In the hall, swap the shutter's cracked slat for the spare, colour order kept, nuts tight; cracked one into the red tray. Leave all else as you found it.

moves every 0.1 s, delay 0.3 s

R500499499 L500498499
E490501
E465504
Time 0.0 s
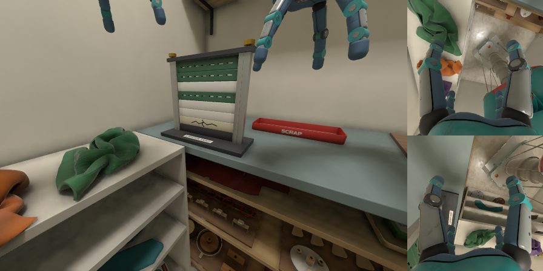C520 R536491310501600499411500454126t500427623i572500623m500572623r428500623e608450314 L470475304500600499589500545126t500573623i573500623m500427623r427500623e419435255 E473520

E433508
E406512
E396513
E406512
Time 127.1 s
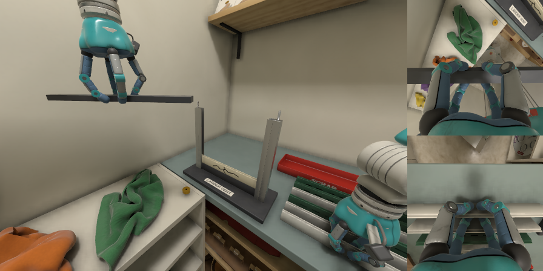C521 R580586297499600500494499600011t500487622i513500622m500512623r488500623e626475288 L458506323501600500579499561037t500525622i525500622m500475622r476500622e404461274 E488521

Rt500495500i505500500m500506500r494500500 Li474508486m496524488r530508483
R501495500t500494500i506500500m500507500r493500500 Li474508486m496523488r530508483
R500487499t500494501i506500501r494500500 Li474508486m496523488r530508483
R499476501t500498501i502500501m500503500r497500500 Li474508486m496523488r530508483
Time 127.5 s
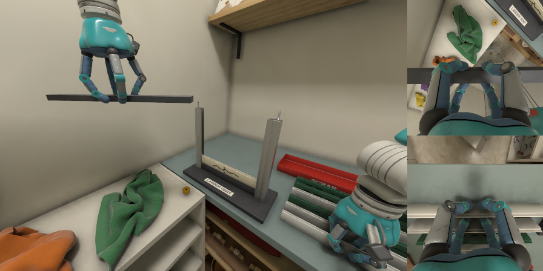C521 R580586296499600500494500600019t500483622i516500622m500516623r484500623e626475288 L458506323501600500579499561037t500525622i525500622m500475622r476500622e404461274 E488521

R497465506m500501500r499500500 Li474508487m496524489r530508483
R495458514 Li474508487m496524489r530508483
R492457523e497472498 Li474508487m496523489r530508483
R489458528 Lt500479490i474508486m496524488r530508483
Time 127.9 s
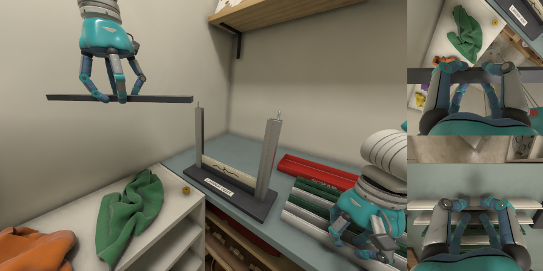C521 R580579297500600500494499600029t500479623i521500623m500521623r479500623e628472286 L458506323501600500579499561037t500525622i525500622m500475622r476500622e404461274 E488521

R487457528 Li474508486m496524488r530508483
R486455524 Li474508486m496524488r530508483
R485452518 Li474508486m496524488r530508483
R485450513 Li474508486m496524488r530508483
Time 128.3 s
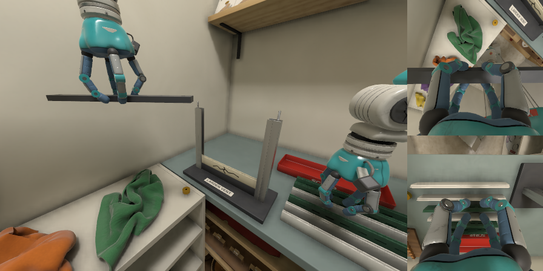C521 R576561308500600501494499600028t500479623i520500623m500521623r479500623e627460285 L458507323501600500579499561037t500525622i525500622m500475622r476500622e404461274 E488521

R484449509e496479496 Li474508486m496524488r530508483
R484449507e493479497 Li474508486m496524488r530508483
R483449507499500500500e492480498 Li474508486m496524488r530508483
R482452509 Li474508486m496524488r530508483
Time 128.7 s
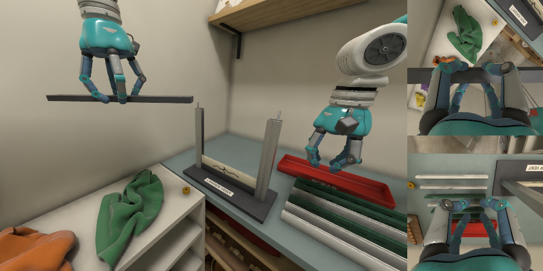C521 R570540316500600501494499600028t500479623i520500623m500521623r479500623e626452284 L458507323501600500579499561037t500525622i525500622m500475622r476500622e404461274 E488521

R479457513 Li474508486m496524488r530508483
R476466516 Li474508486m496524488r530508483
R472474521 Li474508486m496524488r530508483
R468482526 Li474508486m496524488r530508483
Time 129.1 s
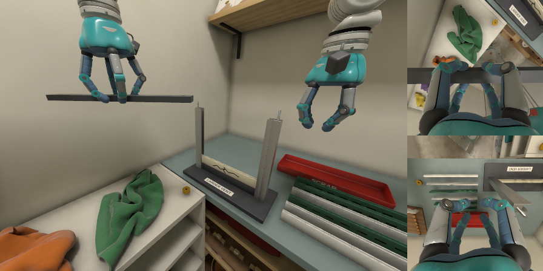C521 R562519320500600500495500600028t500479623i520500623m500521623r479500623e622443283 L458506323501600500579499561037t500525622i525500622m500475622r476500622e404461274 E488521

R464491531 Li474508486m496524488r530508483
R462498534e456502526 Li474508486m496524488r530508483
R462503533e455505524 Li474508486m496524488r530508483
R465508531e458511521 Li474508486m496524488r530508483
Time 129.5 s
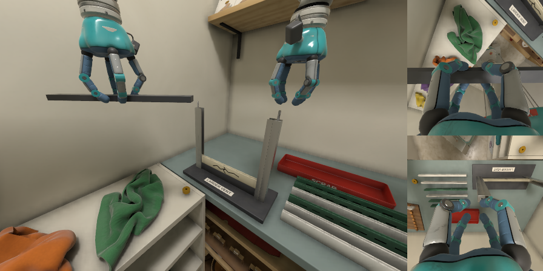C521 R549509331500600500495500600028t500479623i520500623m500521623r479500623e611439290 L458506323501600500579499561037t500525622i525500622m500475622r476500622e404461274 E488521

R472517525e465517518 Li474508486m496524488r530508483
R479527520e472520515 Li474508486m496524488r530508483
R486538514e480523512 Li474508486m496524488r530508483
R491546509e484527511 Li474508486m496524488r530508483
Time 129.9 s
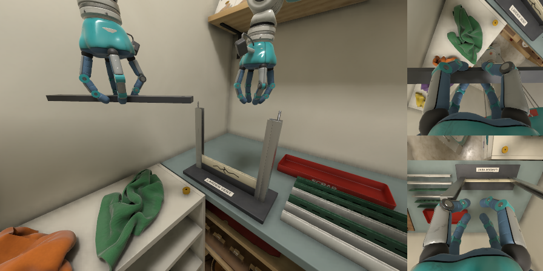C521 R531514346501600499495501600028t500479623i520500623m500521623r479500623e588444303 L458507323501600500579499561037t500525622i525500622m500475622r476500622e404461274 E488521

R493551506e486530510 Li474508486m496524488r530508483
R494551506e486532509 Li474508486m496524488r530508483
R495552505e485534508 Li474508486m496524488r530508483
R495552505e483534506 Li474508487m496524489r530508483
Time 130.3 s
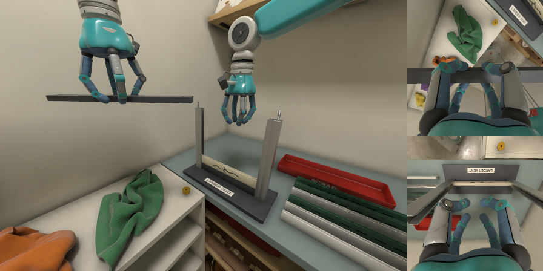C521 R526534351500600500494500600028t500479623i520500623m500521623r479500623e580456308 L458507323501600500579499561037t500525622i525500622m500475622r476500622e404461274 E488521

R494551505 Li474508487m496524489r530508483
R495547504 Li474508486m496524488r530508483
R497539503 Li474508486m496524488r530508483
R498530502t500505500i495500500m500496500r505500500 Li474508486m496524488r530508483
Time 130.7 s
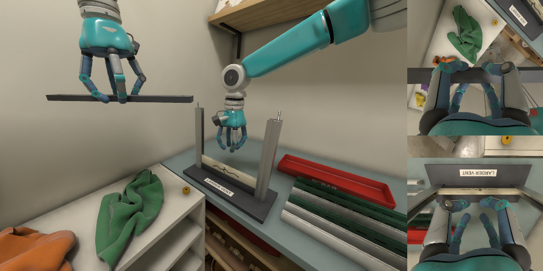C521 R524554354500600500494500600028t500479623i520500623m500521623r479500623e575467310 L458506323501600500579499561037t500525622i525500622m500475622r476500622e404461274 E488521

R499522500 Li474508486m496524488r530508483
R500515499t500505500i495500500m500496500r505500500 Li475508486m496524488r530508483
Rt500505500i494500500m500495500r505500500 Li475508486m496524488r530508483
R501500500t500500499i499500500m500495500r505500500 Li475508487m496524488r530508483
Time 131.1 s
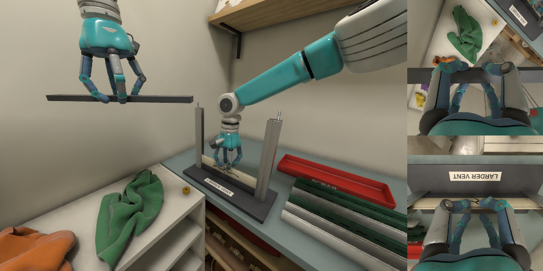C521 R522571355500600500494500600025t500481623i519500623m500520623r480500623e569481310 L458507323501600500579499561037t500525622i525500622m500475622r476500622e404461274 E488521

Rt500499500m500495500r505500500 Li475508487m496524488r530508483
Rm500495500r506500500 Li475508487m496524488r530508483
Rm500495500r501500500 Li475508487m496524488r530508483
Rt500504498i493500497m500496498r505500497 Li475508487m496524488r530508483
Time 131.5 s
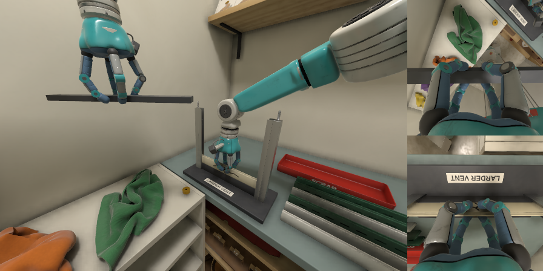C521 R522574355500600500494500600017t500484624i516500624m500515623r486500624e568485309 L458507323501600500579499561037t500525622i525500622m500475622r476500623e404461274 E488521

Rt500512494i482500491m500486492r515500491 Li475508487m496524488r530508483
Rt500519489i473500483m500477483r525500483 Li475508487m496524488r530508483
R500498499t500519489i472500482m500476482r526500482 Li475508487m496524488r530508483
Rm500476483 Li475508487m496524488r530508483
Rt500513493i478500488m500482489r519500488 Li475508487m496524488r530508483
Ri479500488m500483489 Li475508487m496524488r530508483
Li475508487m496524488r530508483
R500495499 Li475508487m496524488r530508483
R500487499 Li475508487m496524488r530508483
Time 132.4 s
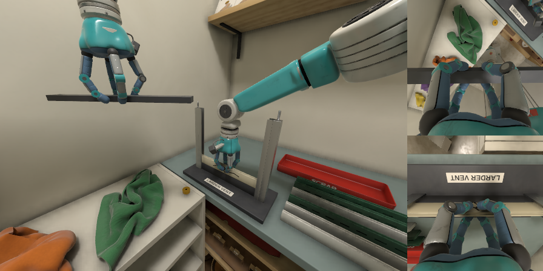C521 R522574355500600500494500600012t500486622i514500623m500511622r489500622e568485309 L458507323501600500579499561037t500525622i525500622m500475622r476500623e404461274 E488521

R500475499 Li475508487m496524488r530508483
R500462499e506473503 Li475508487m496524488r530508483
R500452499e508465501 Li475508487m496524488r530508483
R499446499i478499487m501481488r520499488 Li475508487m496524488r530508483
R499444499t500515491i475499484m501479486r522499485 Li475508487m496524488r530508483
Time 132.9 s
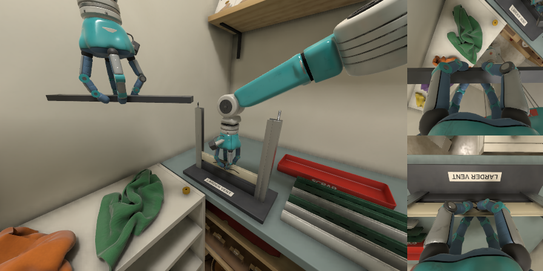C521 R522567355500600500494500600012t500486622i514500623m500511622r489500622e570477310 L458507323501600500579499561037t500525622i525500622m500475622r476500623e404461274 E488521

R499444499t500517490i473499482m501476483r525499483 Li475508487m496524488r530508483
R499444499t500518489i472499481m501475482r526499482 Li475508487m496524488r530508483
R499444499i472499481m501475482r526499482e503470494 Li475508487m496524488r530508483
R499443499i472499481m501475482r526499482e501470493 Li475508487m496524488r530508483
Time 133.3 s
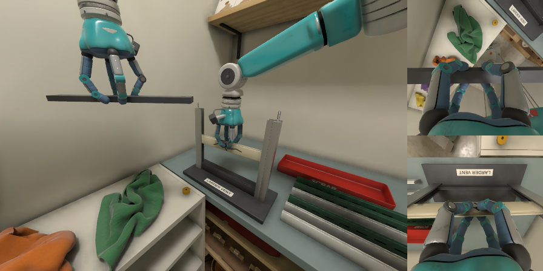C521 R522545355500600500494500600012t500486622i514500623m500511622r489500622e574463309 L458507323501600500579500561037t500525622i525500622m500475622r476500623e404461274 E488521

R499443499e501474493 Li475508487m496524488r530508483
R501445500e500477493 Li475508487m496524488r530508483
R506452499e501479493 Li475508487m496524488r530508483
R515461498 Li475508487m496524488r530508483
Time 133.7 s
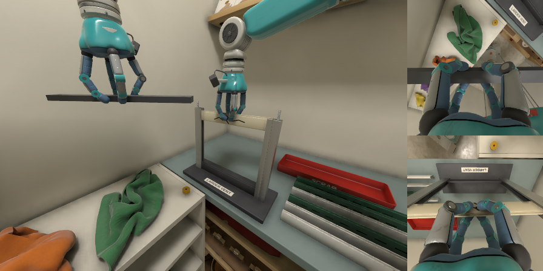C521 R522523355500600500494500600011t500486622i514500623m500511622r489500622e575453307 L458506323501600500579500561037t500525622i525500622m500475622r476500623e404461274 E488521

R531477499 Li475508487m496524488r530508483
R545492499 Li475508487m496524488r530508483
R552500499 Li475508487m496524488r530508483
R554502499e540499488 Li475508487m496524488r530508483
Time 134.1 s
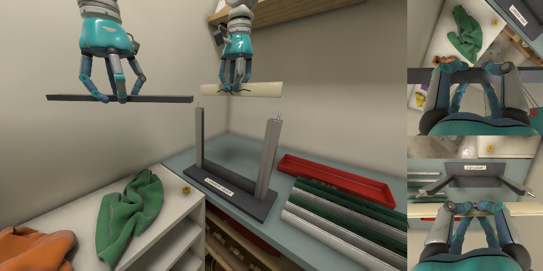C521 R525503356500600500495500600011t500486622i514500623m500511622r489500622e577444304 L458506323501600500579499561037t500525622i525500622m500475622r476500623e405461274 E488521

R554503498e538500487 Li475508487m496524488r530508483
R553502498e536502486 Li475508487m496524488r530508483
R554502499e534503484 Li475508487m496524488r530508483
R555502499e531503484 Li475508487m496524488r530508483
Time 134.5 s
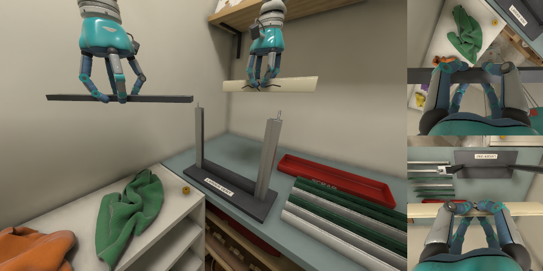C521 R549502356500600500495500600011t500486622i514500623m500511622r489500622e598443298 L458506323501600500579499561037t500525622i525500622m500475622r476500623e404461274 E488521

R554502499e528504484 Li475508487m496524488r530508483
R553502499501500500500e526505484 Li475508487m495524488r530508483
R553503499e524506485 Li475508487m495524488r530508483
R552505499e521506485 Li475508487m495524488r530508483
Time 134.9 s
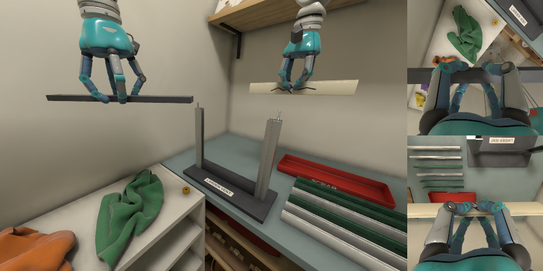C521 R570503356500600500495500600011t500486622i514500623m500511622r489500622e609444293 L458507323501600500579499561037t500525622i525500622m500475622r476500623e404461274 E488521

R547509499 Li475508487m495524488r530508483
R541514499 Li475508487m495524488r530508483
R535520499 Li475508487m495524488r530508483
R531526499 Li475508487m495524488r530508483
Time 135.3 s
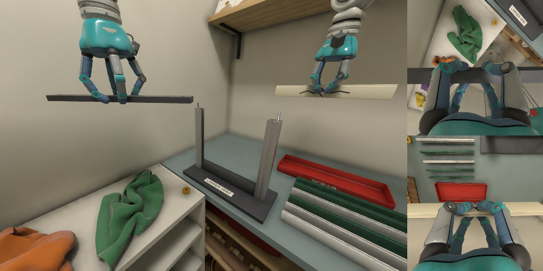C521 R593506356500600501495499600011t500486622i514500623m500511622r489500622e620446287 L458507323501600500579499561037t500525622i525500622m500475622r476500623e404461274 E488521

R525532500 Li475508487m495524488r530508483
R519538499i472499480m501475482r525499482 Li475508487m495524488r530508483
R514544499i472499480m501475482r525499482e501515504 Li475508487m495524488r530508483
R510548500i472499480m501475482r525499482 Li475508487m495524488r530508483
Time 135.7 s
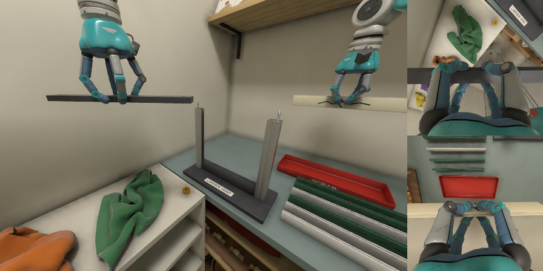C521 R609515356500600500495500600011t500486622i514500623m500511622r489500622e625451284 L458507323501600500579499561037t500525622i525500622m500475622r476500623e404461274 E488521

R507550500i472499480m501475482r525499482 Li475508487m495524488r530508483
R507551500501500500500i472499480m501475482r525499482 Li475508487m495524488r530508483
R507551499i472499480m501475482r525499482 Li475508487m495524488r530508483
R507550499i472499480m501475482r525499482 Li475508488m495524488r530508483
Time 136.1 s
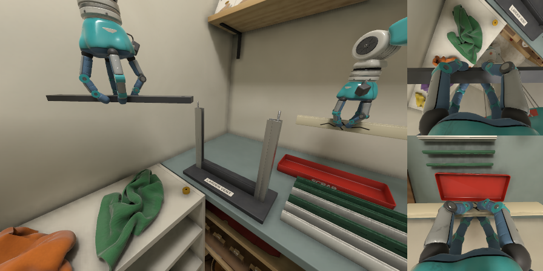C521 R616537356500600500494500600011t500486622i514500623m500511622r489500622e625461287 L458507323501600500579499561037t500525622i525500622m500475622r476500623e404461274 E488521

R507547500i472499480m501475482r525499482e490527511 Li475508488m495524488r530508483
R506541500i472499480m502475482r525499482 Li475508488m495524488r530508483
R504530499i472499480m502475482r525499482 Li475508487m495524488r530508483
R502519498i472499480m502475482r525499482 Li475508487m495524488r530508483
